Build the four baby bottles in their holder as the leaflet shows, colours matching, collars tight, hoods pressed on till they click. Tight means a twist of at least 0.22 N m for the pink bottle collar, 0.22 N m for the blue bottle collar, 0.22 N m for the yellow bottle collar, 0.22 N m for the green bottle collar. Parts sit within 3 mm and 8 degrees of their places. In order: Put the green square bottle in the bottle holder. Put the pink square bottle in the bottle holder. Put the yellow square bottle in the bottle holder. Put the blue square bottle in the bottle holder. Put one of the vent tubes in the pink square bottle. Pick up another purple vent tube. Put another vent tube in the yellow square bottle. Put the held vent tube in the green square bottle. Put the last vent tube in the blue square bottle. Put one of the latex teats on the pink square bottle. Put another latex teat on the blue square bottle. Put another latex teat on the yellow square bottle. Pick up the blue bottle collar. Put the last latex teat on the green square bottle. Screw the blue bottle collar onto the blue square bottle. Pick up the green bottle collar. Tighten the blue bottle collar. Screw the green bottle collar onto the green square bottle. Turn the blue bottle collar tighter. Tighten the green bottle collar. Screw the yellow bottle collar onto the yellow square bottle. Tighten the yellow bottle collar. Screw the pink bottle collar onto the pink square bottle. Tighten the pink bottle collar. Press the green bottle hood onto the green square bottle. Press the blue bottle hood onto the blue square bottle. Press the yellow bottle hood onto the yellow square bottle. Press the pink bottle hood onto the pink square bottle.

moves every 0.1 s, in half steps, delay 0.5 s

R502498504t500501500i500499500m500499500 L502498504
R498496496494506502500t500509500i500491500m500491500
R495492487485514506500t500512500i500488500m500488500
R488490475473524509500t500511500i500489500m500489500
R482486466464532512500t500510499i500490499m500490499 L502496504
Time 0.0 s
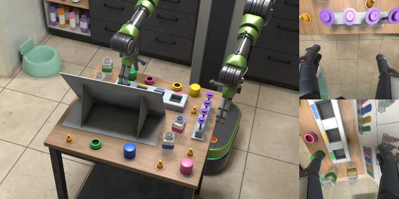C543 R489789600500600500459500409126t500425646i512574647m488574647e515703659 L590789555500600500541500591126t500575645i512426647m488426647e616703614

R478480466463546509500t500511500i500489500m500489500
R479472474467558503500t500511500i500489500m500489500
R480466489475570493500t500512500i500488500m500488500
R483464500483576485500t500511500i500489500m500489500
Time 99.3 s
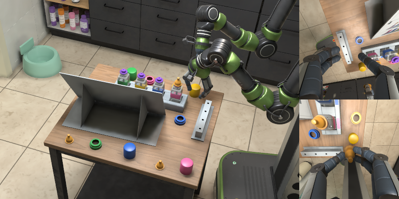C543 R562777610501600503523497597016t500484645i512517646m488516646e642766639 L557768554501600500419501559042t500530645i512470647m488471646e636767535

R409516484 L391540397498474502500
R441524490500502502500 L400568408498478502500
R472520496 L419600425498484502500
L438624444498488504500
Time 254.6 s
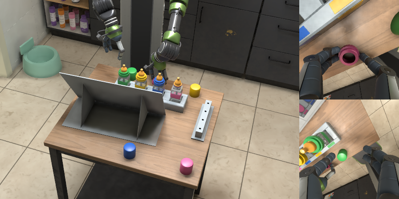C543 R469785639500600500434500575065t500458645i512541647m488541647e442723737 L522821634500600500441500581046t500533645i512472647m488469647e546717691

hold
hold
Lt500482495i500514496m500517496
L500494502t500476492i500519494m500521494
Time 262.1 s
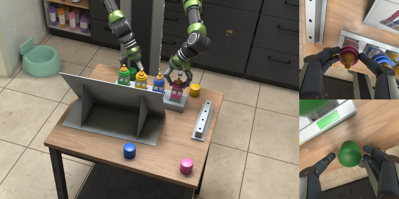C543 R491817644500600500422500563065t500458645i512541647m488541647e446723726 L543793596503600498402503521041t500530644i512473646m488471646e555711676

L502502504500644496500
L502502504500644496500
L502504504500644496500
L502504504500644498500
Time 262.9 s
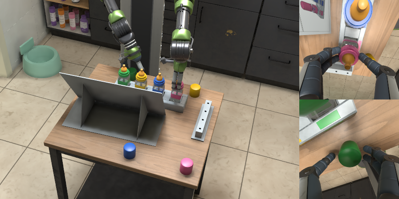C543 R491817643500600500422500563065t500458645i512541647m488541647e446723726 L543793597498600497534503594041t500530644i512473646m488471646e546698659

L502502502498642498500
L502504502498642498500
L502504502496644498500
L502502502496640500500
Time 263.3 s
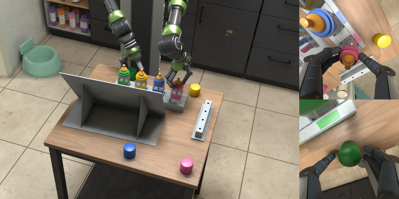C543 R491817644500600500422500563065t500458645i512541647m488541647e446723726 L543793597497600499593503537041t500530644i512473646m488471646e543707671

L502502502496632500500
L502502500496614500500
L502502500496576500500
L502502500498538500500
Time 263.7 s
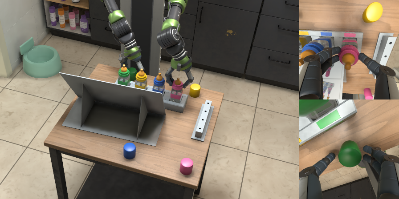C543 R491817643500600500422500563065t500458645i512541647m488541647e446723725 L543793597497600502589503454041t500530644i512473646m488471646e545716686

hold
hold
hold
L500498502
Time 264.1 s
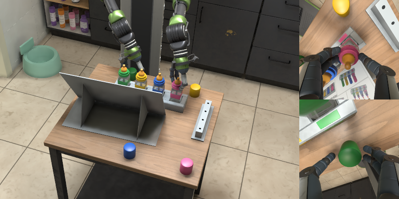C543 R491817643500600500422500563065t500458645i512541647m488541647e446723725 L543793597499600503530503405041t500530644i512473646m488471646e549719696

hold
hold
L500500502
Lt500481495i500515496m500518495
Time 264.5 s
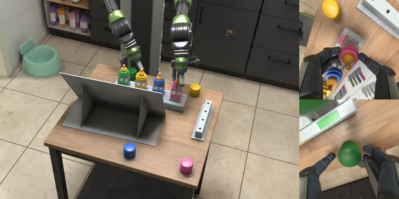C543 R491817644500600500422500563065t500458645i512541647m488541647e446723725 L543793597500600502514502401041t500530644i512473646m488471646e550720697

Lt500493499i500506499m500507499
L500502502500498500500t500501500i500499500m500499500
Lt500502500i500498500m500498500
L502502502500496500500t500503500i500497500m500497500
L500502502500494500500t500504500i500496500m500497500
L500500502500490500500t500505500i500494500m500495500
L500498502500470500500
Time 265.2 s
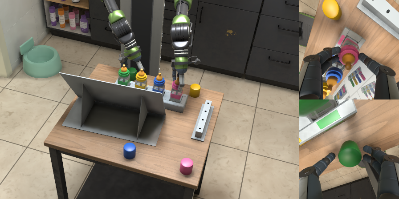C543 R491817643500600500422500563065t500458645i512541647m488541647e446723726 L544793597500600502514502401043t500531645i512472646m488470647e550720697

L500498502500442500500t500502501
L498500500500408500500m500499500
L498500498500382500500
L500500500500366498500i500499501
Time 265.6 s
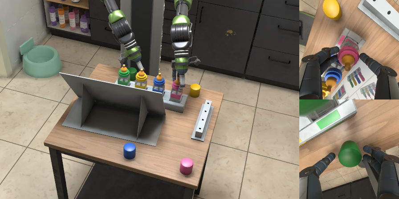C543 R491817643500600500422500563065t500458645i512541647m488541647e446723726 L544794597499600502517502401050t500534645i512468646m488467647e550720697

L502498500498358498500
L502496500500356498500
L502496502500356498500
L500496504502358498500
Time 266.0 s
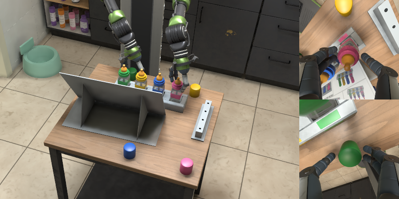C543 R491817644500600500422500563065t500458645i512541647m488541647e446723726 L544794597498600503552504415056t500537646i512465646m488464647e549719695

L500498506502358500500
L500498506502358500500
L500496506502356502500
L498496504504356502500
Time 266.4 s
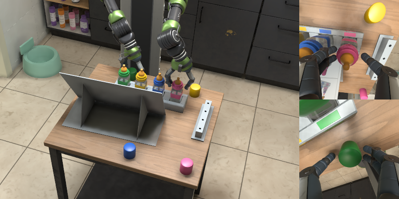C543 R491817643500600500422500563065t500458645i512541647m488541647e446723726 L544794596496600499598503482057t500537646i512463647m488464647e545714684

L498496504502356502500
L498496504502358502500
L498496506502358504500
L498496506500356504500
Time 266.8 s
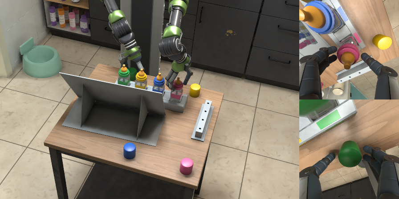C543 R491817643500600500422500563065t500458645i512541647m488541647e446723726 L544794597498600497579503562057t500537646i512464647m488464647e543705668

L496496504500356504500
L496496504500356504500
L496496502498358504500
L496498502498356504500
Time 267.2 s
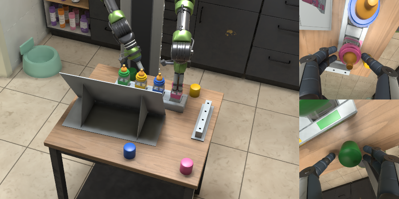C543 R491817643500600500422500563065t500458645i512541647m488541647e446723726 L544794597501600497505503600057t500537646i512464647m488464647e547697657

L496498502498356504500
L498498500498356502500
L498498500496356502500
L498498500496356502500
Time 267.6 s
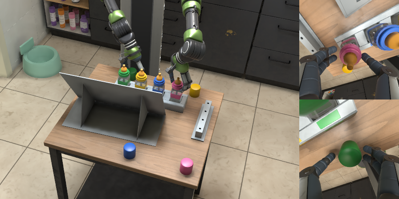C543 R491817643500600500422500563065t500458645i512541647m488541647e446723726 L544794597503600499428503569057t500537646i512464647m488464647e553702664

L498498500496358502500
L498496498496364500500
L498496498496372500500
L498496496494400500500
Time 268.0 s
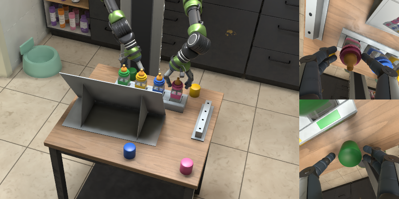C543 R491817643500600500422500563065t500458645i512541647m488541647e446723726 L544794597504600502400504491057t500537646i512464647m488464647e555712679

L498496498494440500500
hold
hold
hold
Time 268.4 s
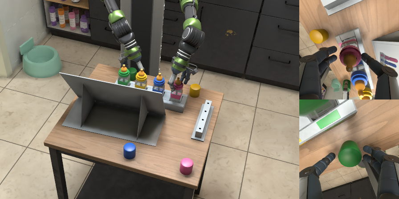C543 R491817643500600500422500563065t500458645i512541647m488541647e446723726 L544794597502600504440504420057t500537646i512464647m488464647e553718692

hold
Lt500495500i500505500m500505500
L498498500500502498500
L498498500500506498500t500495500i500505500m500505500
